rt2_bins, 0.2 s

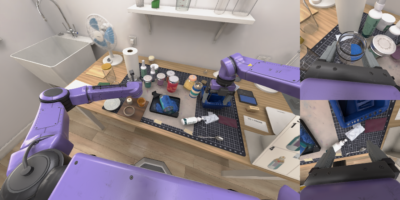R 517 -268 161, -13 -12 -98, -5 -99 13, 94. L 649 239 84, 81 30 -51, 29 -95 -9, 71. Base. Head 12 53. Camera 123 15 609, 59 12 -80, 20 -98 0

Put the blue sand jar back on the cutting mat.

0 128 128 128 128 128 128 1 136 141 114 117 127 137 94 128 128 128 128 128
